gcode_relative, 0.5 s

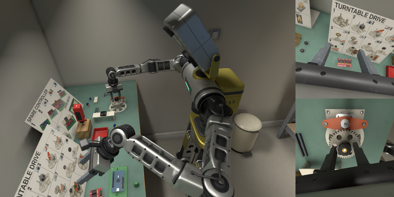R 517 -353 85, 0 0 -100, -97 -25 0, 40. L 556 356 327, 75 7 -66, 9 -100 0, 66. Base. Camera 330 731 902, -3 -79 -61, -100 8 -6

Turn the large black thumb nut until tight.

T1 G91 G1 X0.3 Y-0.3 Z0.0 A0.0 B0.1 C59.6 S39.7
